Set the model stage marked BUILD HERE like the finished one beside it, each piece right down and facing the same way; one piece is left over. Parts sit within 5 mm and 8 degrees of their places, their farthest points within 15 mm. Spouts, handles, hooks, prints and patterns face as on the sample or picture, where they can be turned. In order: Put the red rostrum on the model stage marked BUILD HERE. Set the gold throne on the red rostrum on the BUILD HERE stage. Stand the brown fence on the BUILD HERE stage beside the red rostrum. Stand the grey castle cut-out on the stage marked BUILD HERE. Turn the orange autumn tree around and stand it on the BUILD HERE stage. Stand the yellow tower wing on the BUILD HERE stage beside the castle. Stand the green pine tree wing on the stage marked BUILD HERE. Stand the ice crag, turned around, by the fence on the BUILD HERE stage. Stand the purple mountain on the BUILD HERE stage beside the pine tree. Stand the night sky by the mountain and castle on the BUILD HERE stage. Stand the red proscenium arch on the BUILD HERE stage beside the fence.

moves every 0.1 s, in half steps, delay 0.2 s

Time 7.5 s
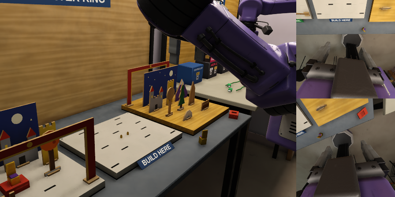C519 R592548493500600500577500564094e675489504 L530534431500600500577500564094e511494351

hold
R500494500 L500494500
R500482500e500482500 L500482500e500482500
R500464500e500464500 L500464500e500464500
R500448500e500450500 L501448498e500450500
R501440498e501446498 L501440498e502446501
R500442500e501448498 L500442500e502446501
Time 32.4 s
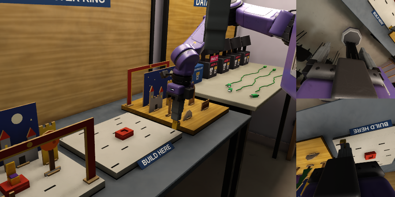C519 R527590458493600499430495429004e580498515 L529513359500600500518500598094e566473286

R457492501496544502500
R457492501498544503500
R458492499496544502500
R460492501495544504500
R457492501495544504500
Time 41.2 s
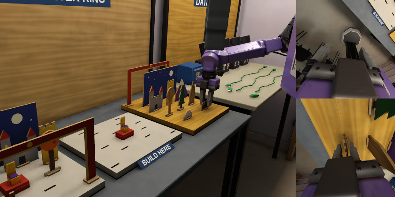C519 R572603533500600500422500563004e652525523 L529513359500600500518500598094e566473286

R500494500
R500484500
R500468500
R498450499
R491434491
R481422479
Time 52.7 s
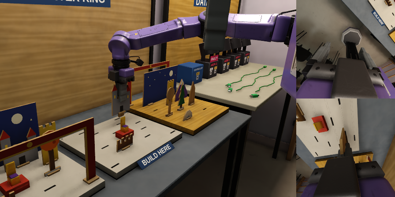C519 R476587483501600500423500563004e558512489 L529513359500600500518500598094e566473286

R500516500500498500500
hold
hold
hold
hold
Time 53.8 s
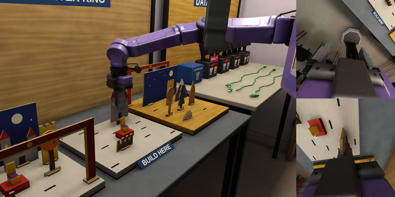C519 R476592483500600500422500563004e557515487 L529513359500600500518500598094e566473285

R500520500
R500522500
R500522500
R500522500
R502518501
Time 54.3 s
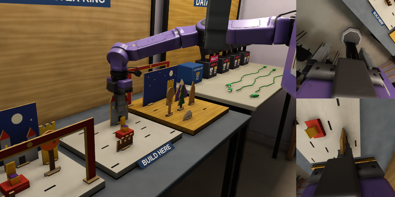C519 R476596483500600500422500563004e556518485 L529513359500600500518500598094e566473285

hold
hold
hold
hold
R500508500
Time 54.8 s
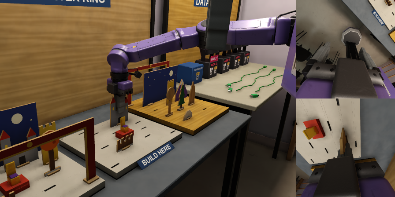C519 R476596483500600500422500563004e556518485 L529513359500600500518500598094e566473285

R500502500500500500526
hold
R500500500
hold
R502496501
R502490501
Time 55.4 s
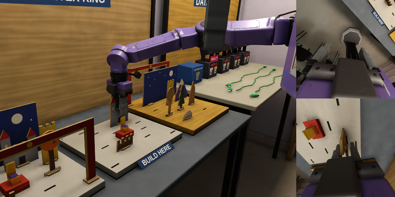C519 R476597483500600500422500563030e556518486 L529513360500600500518500598094e566473286

R502478501
R502460501
R504442501
R515424506
R527408514
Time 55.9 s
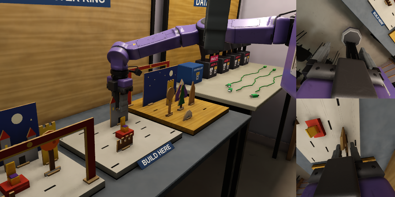C519 R476590483500600500422500563030e557514488 L529513359500600500518500598094e566473286

R548404525
R567410534
R585424542
R596440548
R606456552
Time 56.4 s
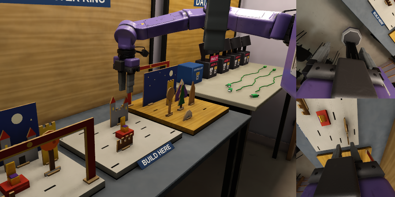C519 R485571488499600500422499563030e569499505 L529513359500600500518500598094e566473285

R609470554
R612484554
R612498554
R604516551
R590532546
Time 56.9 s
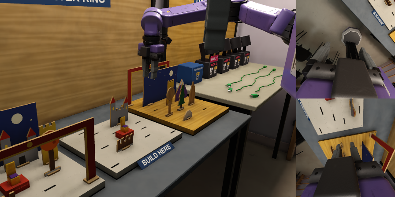C519 R509563500499600500422499563030e593495522 L529513359500600500518500598094e566473285

R570552536
R551566525
R531568515
R515560506
R506546502
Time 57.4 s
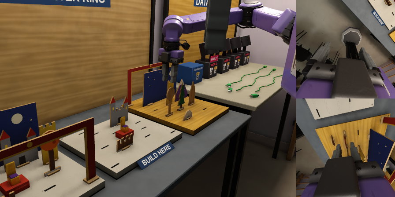C519 R527573509500600500422500563030e607501528 L529513359500600500518500598094e566473285

R502532501
R500516500
hold
hold
hold
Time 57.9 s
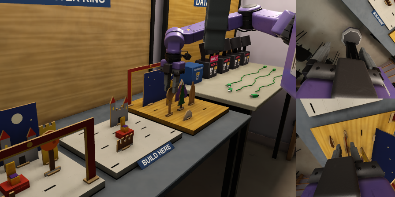C519 R528581510500600500422500563030e606503528 L529513359500600500518500598094e566473285

R500500500500500500470
hold
hold
hold
R500494500
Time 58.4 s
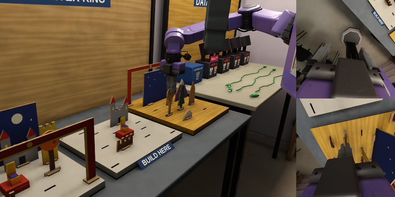C519 R528581510500600500422500563004e606503528 L529513359500600500518500598094e566473285

R500484500
R500470500500496500500
R498458499500492500500
R498456499500482500500
R498460496500468500500
R496468495500458500500
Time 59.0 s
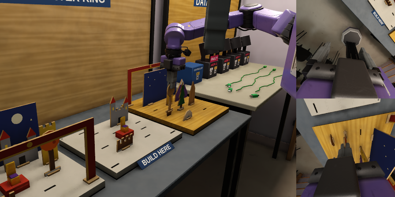C519 R528575510500600500419500559004e607501528 L529513359500600500518500598094e566473285

R495474494500456500500
R493478493500456500500
R493480490500456500500
R491480489500454500500
R489482487500456500500
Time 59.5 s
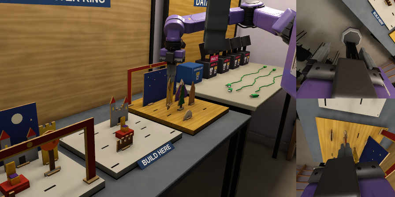C519 R526569508500600500404500528004e607499528 L529513359500600500518500598094e566473285

R489484485500456500500
R487486483500456500500
R487488483500456500500
R486490482500456500500
R486492482500456500500
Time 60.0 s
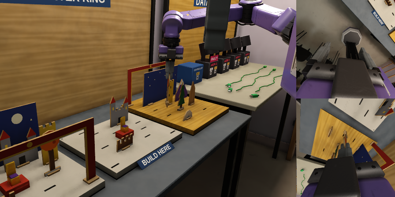C519 R524565505500600500400500492004e604496526 L529513359500600500518500598094e566473285

R486492482500454500500
R486494482500454500500
R486496482500456500500
R484498481500456500500
R484498481500456500500
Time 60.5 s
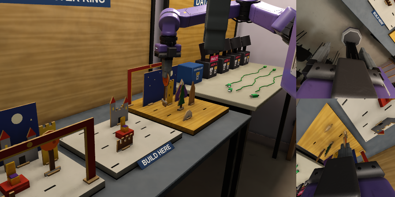C519 R520563500500600500410500457004e599493524 L529513359500600500518500598094e566473286

R484498481500456500500
R486498482499456502500
R485500479499456502500
R487500481500456500500
R485502479500456500500
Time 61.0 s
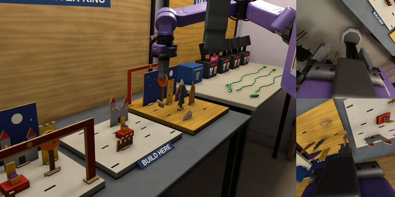C519 R517563496500600500431500428004e595492522 L529513359500600500518500598094e566473285

R484502481500454500500
R484502481500454500500
R486502482500456500500e481504491
R486502482500456500500
R486502482500456500500
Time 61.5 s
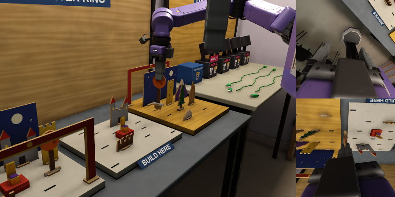C519 R513564492500600500461500408004e590491520 L529513359500600500518500598094e566473286

R484502481500456500500
R485502479500456500500
R485502479500456500500
R484502481499456502500
R486504482499456502500
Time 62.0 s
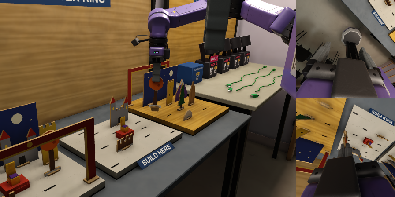C519 R510564487500600501496501400004e586491517 L529513359500600500518500598094e566473286

R486504482500454500500
R486506482500454500500
R484506481500456500500
R484506481500456500500
R486506482500456500500
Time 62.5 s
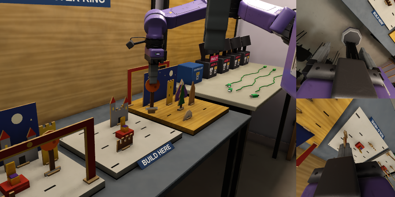C519 R506565483500600500532500405004e582490514 L529513359500600500518500598094e566473286

R486506482500456500500
R486508482500456500500
R487512481500454500500
R486514482500454500500
R486522482499462502500
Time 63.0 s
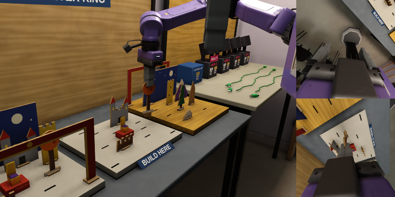C519 R503567478500600500563500423004e577491511 L529513359500600500518500598094e566473286

R486532482499474502500
R491538486500486500500
R493534493
R498524499500498500500
hold
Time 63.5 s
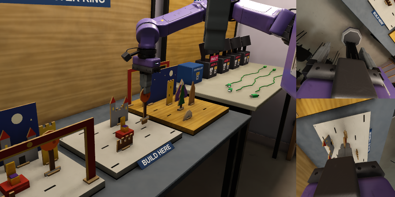C519 R500574475500600500577500437004e573494508 L529513359500600500518500598094e566473286

hold
hold
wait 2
R498502499
R498504499
R498508499
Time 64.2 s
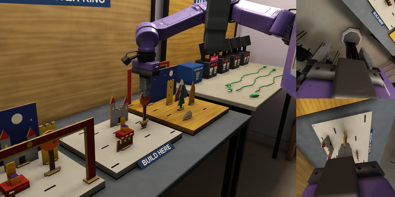C519 R500576475500600500578500437004e573495508 L529513359500600500518500598094e566473286

R498512499
R500516500
R500518500
R500520500
R500522500
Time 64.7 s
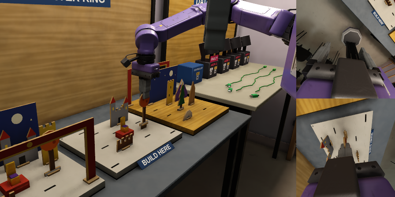C519 R500578475500600500577500437004e572496508 L529513359500600500518500598094e566473286

R500522500
R500520500
R500514500
R500514500
hold
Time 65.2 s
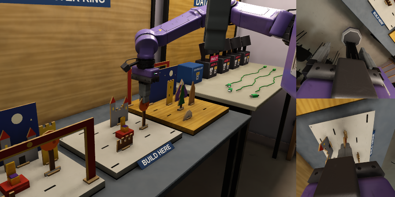C519 R500581475500600500577500437004e572497507 L529513359500600500518500598094e566473286

hold
R500506500
R500502500498500499526
R500500500
hold
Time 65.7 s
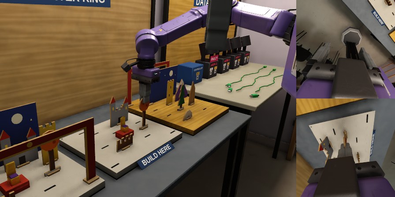C519 R500581475499600500577501437009e572498507 L529513359500600500518500598094e566473286

hold
R501496498
R500488500
R499478502
R503462507
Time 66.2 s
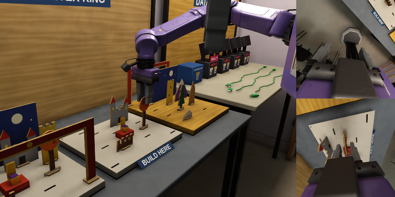C519 R500581475500600500577500437030e572497508 L529513359500600500518500598094e566473286

R507448517
R519446539
R529452563
R541468587
R545480605
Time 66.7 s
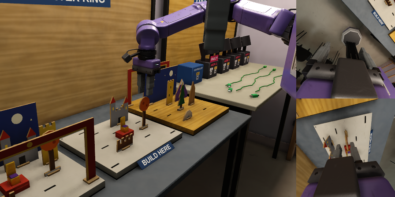C519 R502571479500600500578500437030e578492512 L529513359500600500518500598094e566473286

R551492614501500498500
R553498615
R553502615
R553504615
R551504616
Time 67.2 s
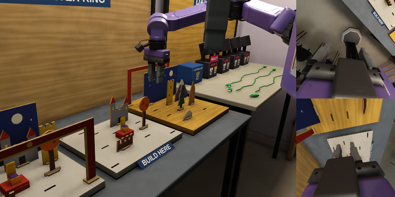C519 R513568504500600500578500437030e594493522 L529513360500600500518500598094e566473286

R551504616
R553508615
R549516610
R543530593
R534542576
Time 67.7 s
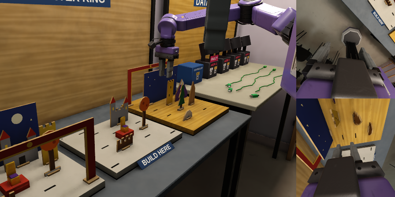C519 R524569531500600500578500437030e608498528 L529513359500600500518500598094e566473285

R522552548
R512552528
R505544511
R500532503
hold
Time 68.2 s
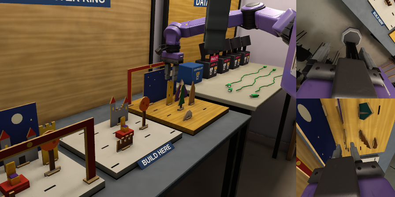C519 R530580544500600500578500437030e609501529 L529513360500600500518500598094e566473286

R501506498
hold
hold
hold
R500500500500500500470
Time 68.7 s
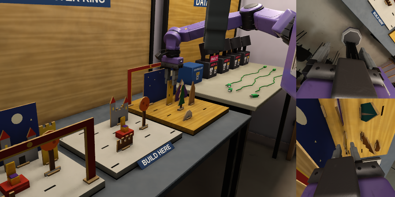C519 R530583544500600500578500437030e609502529 L529513359500600500518500598094e566473286

hold
hold
hold
R500498500
R500490500
R500478500
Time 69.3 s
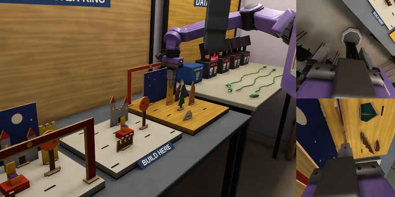C519 R530583544500600500578500437004e609502529 L529513359500600500518500598094e566473286

R498462499
R498446496
R491434486
R481430471
R468440449
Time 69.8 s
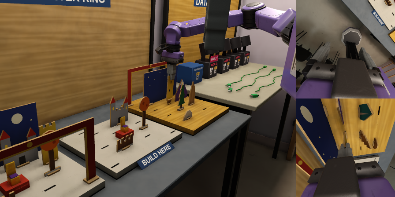C519 R530573544500600500577500437004e610500529 L529513359500600500518500598094e566473286

R456454431
R444474414
R436490404
R434502397
R434506397
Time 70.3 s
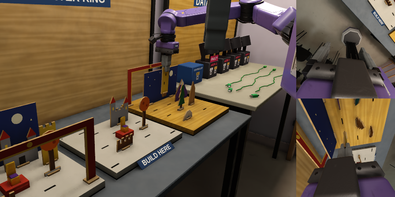C519 R519564528500600500578500437004e602494525 L529513359500600500518500598094e566473286

R434508397
R434508397
R434512400
R436514404
R444522414
